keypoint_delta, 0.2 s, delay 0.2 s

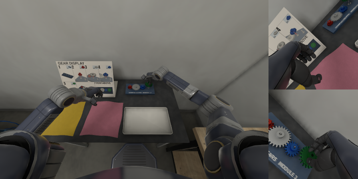R 126 575 510, 0 100 0, -21 0 98, 14, tips 16 32 124, 22 60 126, 4 61 125, -13 54 121, -28 56 109. L -231 496 293, 0 100 0, -25 0 -97, 46, tips 15 -16 124, 21 -77 126, 4 -77 125, -12 -78 122, -28 -80 109. Base. Head 0 53. Camera 668, 0 80 61, 100 0 0

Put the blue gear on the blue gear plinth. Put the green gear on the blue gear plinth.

R502501500497500514502500488t502516495i499489496m500495498l500500500 L501500501499500495501500504t500500500i500500500m500500500r500500500l500500500 B500500500
